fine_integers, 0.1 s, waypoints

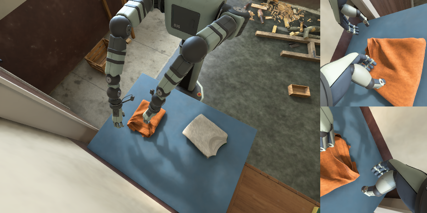R 658 -95 910, -2 -2 -100, 90 44 -2, 48, tips 12 9 104, 18 69 105, 3 69 105, -11 70 102. L 545 28 881, -19 9 -98, -88 42 21, 44, tips 13 -11 104, 18 -67 105, 3 -68 105, -10 -68 102. Base. Camera 744 256 1748, -30 -23 -93, -51 86 -5
65838,-9502,91015,-16547,-26649,403,4753,1243,905,10403,1766,6911,10502,287,6925,10485,-1086,6978,10200,54545,2832,88140,16148,-25531,-2696,4432,1278,-1093,10429,1798,-6739,10494,292,-6831,10501,-1015,-6810,10245,0,0,0

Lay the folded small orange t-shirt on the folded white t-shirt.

65842,-9470,90977,-16582,-26693,217,4777,1222,880,10401,1762,6932,10502,291,6901,10488,-1083,6998,10201,57915,2804,87495,16146,-25546,-2626,4506,1279,-1042,10430,1795,-6760,10495,295,-6848,10503,-1012,-6831,10247,-32,-2,0
